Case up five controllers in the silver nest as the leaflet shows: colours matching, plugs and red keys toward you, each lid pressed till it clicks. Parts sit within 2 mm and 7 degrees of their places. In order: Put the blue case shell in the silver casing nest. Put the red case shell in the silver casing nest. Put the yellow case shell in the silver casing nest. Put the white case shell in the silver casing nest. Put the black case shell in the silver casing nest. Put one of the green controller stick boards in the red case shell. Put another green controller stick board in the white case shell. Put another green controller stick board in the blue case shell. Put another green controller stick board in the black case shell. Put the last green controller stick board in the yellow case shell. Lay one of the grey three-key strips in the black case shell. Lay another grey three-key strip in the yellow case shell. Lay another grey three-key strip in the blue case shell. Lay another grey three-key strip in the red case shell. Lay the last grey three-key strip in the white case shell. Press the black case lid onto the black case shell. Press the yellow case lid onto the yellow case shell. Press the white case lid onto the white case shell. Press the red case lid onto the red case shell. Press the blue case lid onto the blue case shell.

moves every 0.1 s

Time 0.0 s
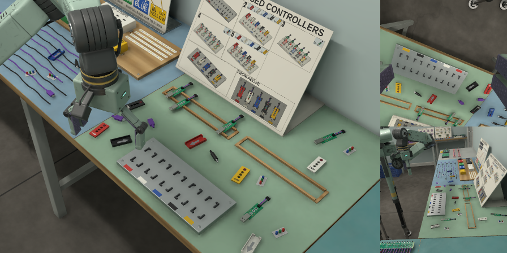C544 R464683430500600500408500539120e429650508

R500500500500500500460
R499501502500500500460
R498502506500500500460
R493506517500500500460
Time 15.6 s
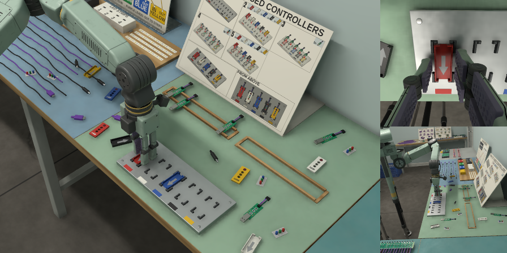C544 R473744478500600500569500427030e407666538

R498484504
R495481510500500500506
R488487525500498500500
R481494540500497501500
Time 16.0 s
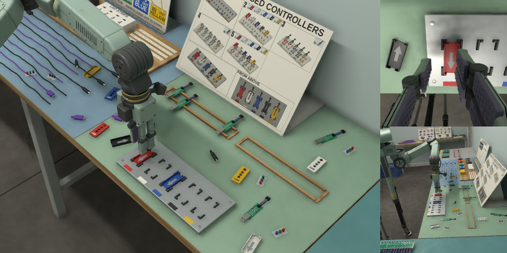C544 R471738483500600500569500428035e401662540

R474499554500496501500
R470500561500495500500
R469500564500495500500e442506518
R469500563500495500500
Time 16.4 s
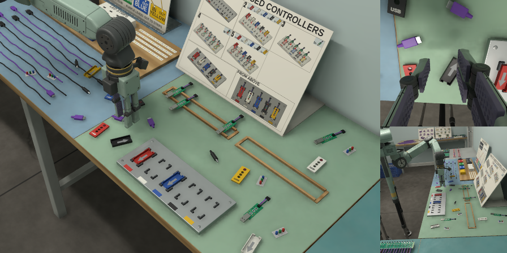C544 R460737505500600500573500432036e379663548

R469501564501495500500
R469500565501495501500
R469500565501495501500
R469501565500495500500
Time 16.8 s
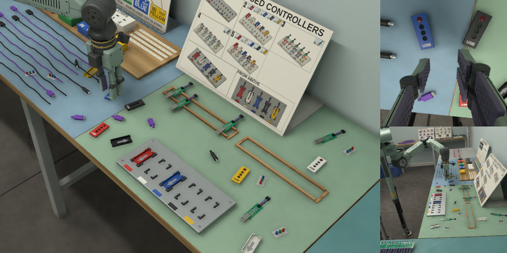C544 R446737535500600500579500438036e357665551

R469502564500495500500
R470504562501496500500
R473509557501496501500
R477513547501496501500
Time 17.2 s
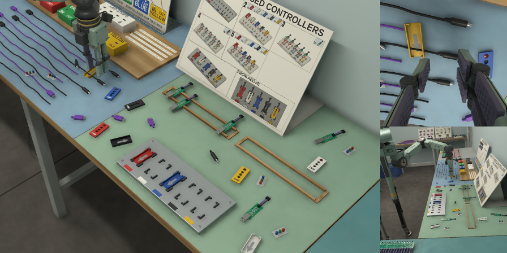C544 R435739559501600499582499443036e344669550

R484512532
R493506516501499500500
R498502505
R500501501
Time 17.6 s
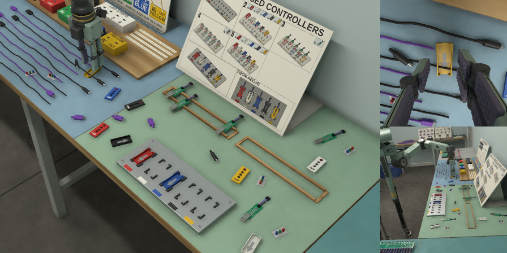C544 R429742571500600500584500446036e341671550

hold
hold
hold
R500500500
R500501500
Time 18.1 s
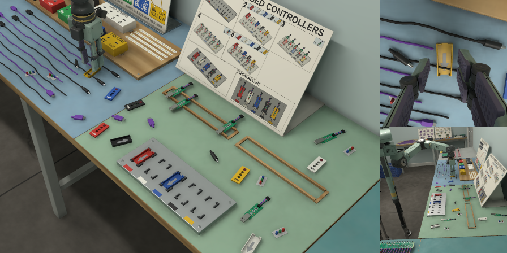C544 R429743570500600500584500446036e342671550

R500503499
R500507498
R500512497
R500513498
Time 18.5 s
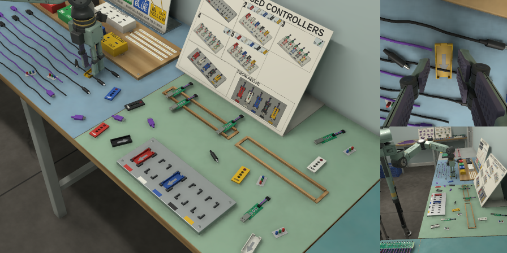C544 R429746570500600500584500445036e341672550

R500509499
R500505500500500500483
hold
hold
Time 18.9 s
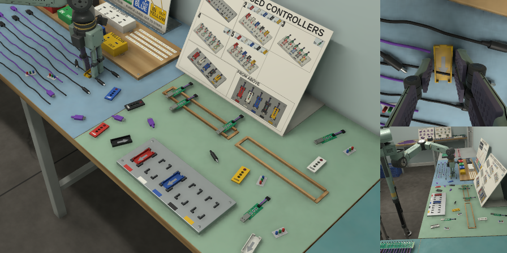C544 R429748570500600500584500446026e342674551

hold
hold
hold
R500496500500500500494
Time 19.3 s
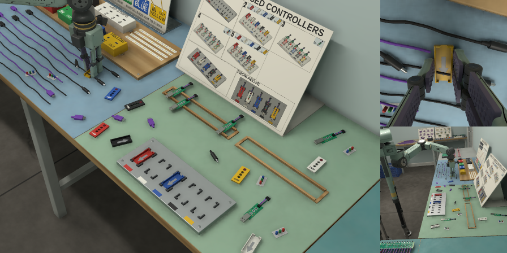C544 R429748570500600500584500446023e342674551

R500490500
R501482498
R503474495
R509475485500501500500
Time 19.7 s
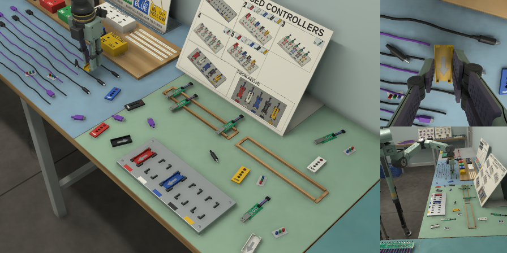C544 R430739568500600500584500446023e342670550

R518486471500502500500
R527496458500502500500
R532500449500503500500
R536500443499503500500e535498504
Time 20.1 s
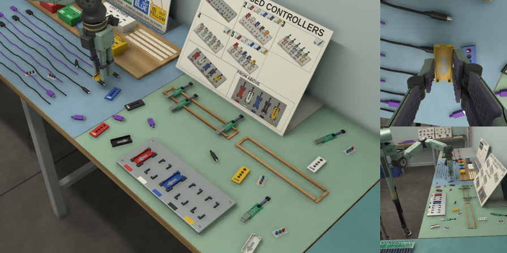C544 R439737553500600501582501443023e350666550

R536500442499503500500e540499503
R536500443499503500500e543498501
R537500442500503499500e547497498
R537500442500503499500
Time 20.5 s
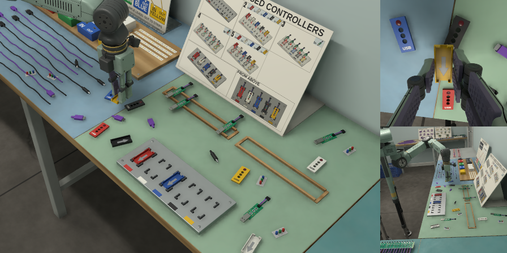C544 R457737525500600501579501439023e369665550

R535500444499503500500
R535500444499503500500
R535500444500503499500
R536500443500503499500
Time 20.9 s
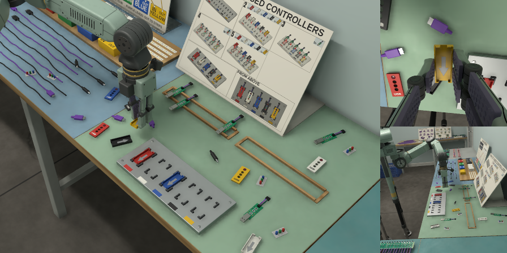C544 R472738501500600501576501435023e391664545

R536500443500503499500
R536500442499503500500
R535500444499503500500
R536500443500503499500
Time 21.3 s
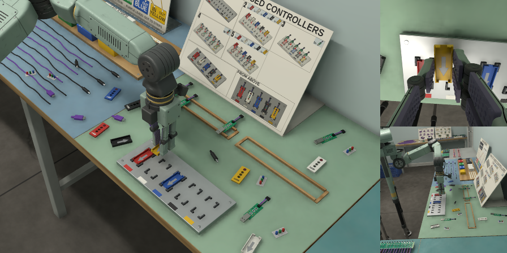C544 R487738476499600500574501432023e414665533

R537500442500503499500
R536500443500503499500
R536502443500503499500
R534504447500503499500
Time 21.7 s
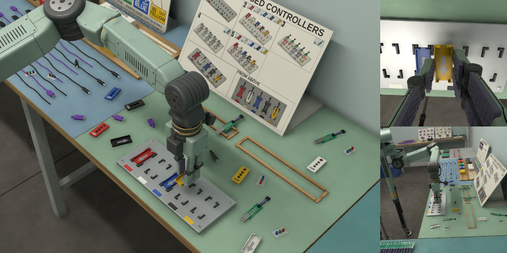C544 R502738452499600500570501429023e433668514

R531507452500503499500
R523508465
R513506480499501498500
R506503493
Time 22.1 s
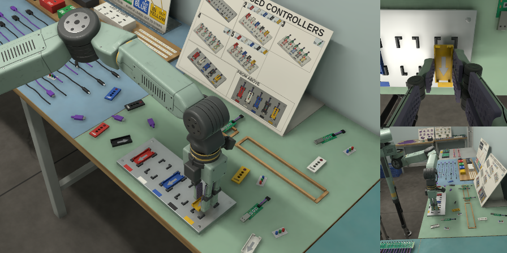C544 R510741439500600500569500427023e443672499

R503501499
hold
hold
hold
R500502500
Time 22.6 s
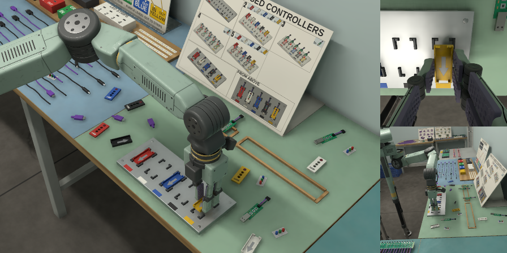C544 R511741439500600500569500427023e443672499

R500503500501501501500
R500506500
R500508500501500501500
R500507500
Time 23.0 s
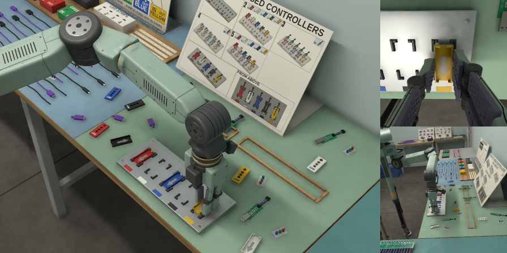C544 R511743439499600501568501427023e444673498

R500505500
R500503501
R500502501500500500510
R500502500500500500507
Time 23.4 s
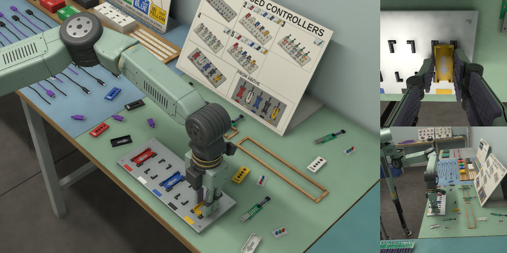C544 R511745439499600501568502427027e444674498

hold
hold
hold
hold
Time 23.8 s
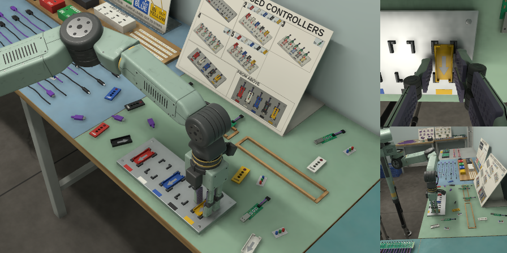C544 R511745439499600501568501427030e444674498

R500496500
R501491499
R503484496500499500500
R505481490500497500506
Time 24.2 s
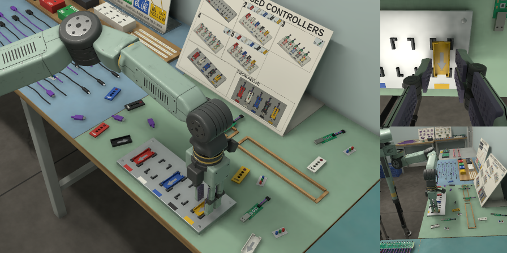C544 R512740437499600501569501428030e444673497

R513487477500492500500
R521496464500488499500
R524503456500487499500
R523505459500487499500
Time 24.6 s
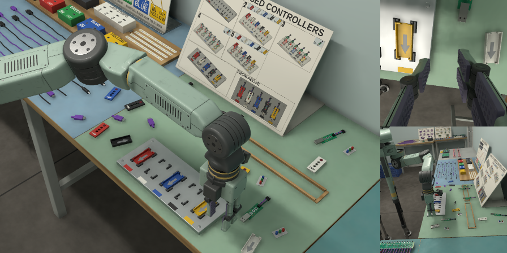C544 R519738425499600501579501438036e449674481

R517505470500490499500
R509503484500495499500
R504502494
hold
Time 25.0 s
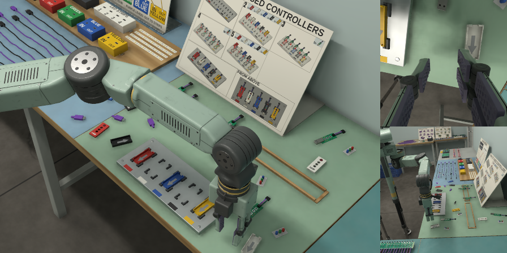C544 R524740416500600501584501446036e451677469

hold
hold
hold
B502494500
B504485500
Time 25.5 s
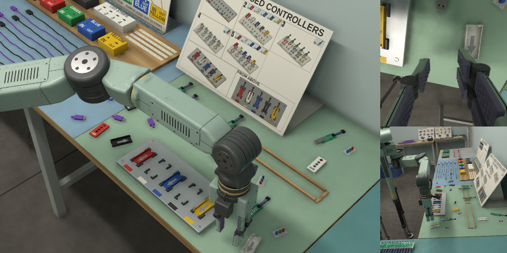C544 R524740416500600501584500446036e452677469

R501501500 B507476500
B508473500
B507476500
B504486500
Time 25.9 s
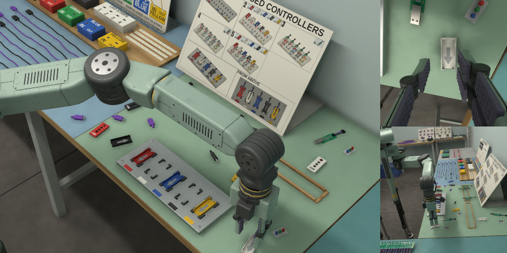C544 R535740415500600500584500446036e462677468

hold
hold
hold
R500500500500499500500
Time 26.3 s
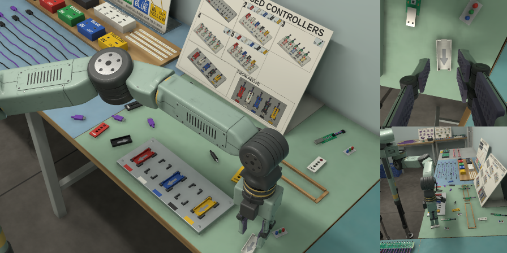C544 R536739415500600500584500446036e463677468

hold
R500500500
hold
hold
R500501500
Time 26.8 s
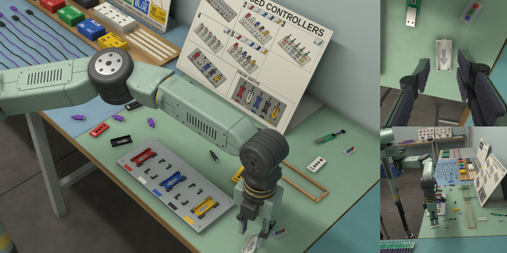C544 R536740415500600500584500446036e463677468

R500504500
R500509500
R500514500
R500517500
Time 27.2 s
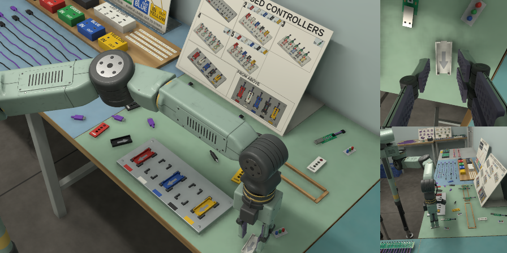C544 R536744414500600500584500446036e464678468

R500517500
R500512500
R500506500500500500483
R500502500
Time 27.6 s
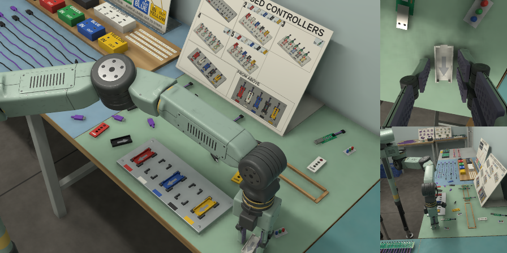C544 R536748415500600501584501446034e464681468

hold
hold
hold
hold
R500499500500500500494
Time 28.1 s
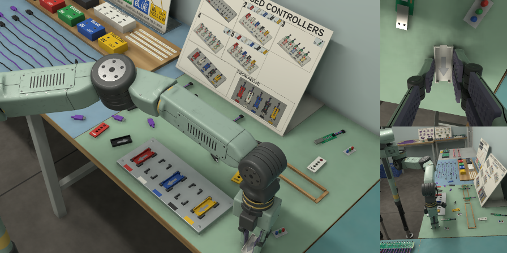C544 R536748415500600501584500446023e464681468

R500494500
R500486500
R498477502500501500500
R493472507
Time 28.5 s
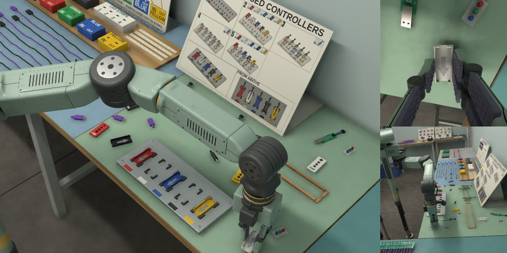C544 R536745414500600500584500446023e464678469

R483480518500502500500
R473491528499504500500
R464498537499505501500
R458499542500505501500
